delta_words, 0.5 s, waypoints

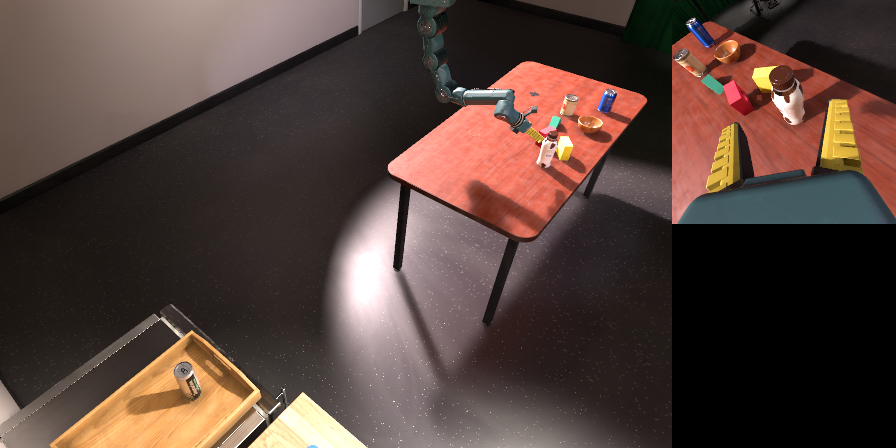R 881 1251 1882, 79 59 15, 18 1 -98, 92. Base. Camera 1437, -1 69 72, 100 2 0

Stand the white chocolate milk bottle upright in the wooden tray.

R right 2 down 33 near 5 tipaway 0 B500500500
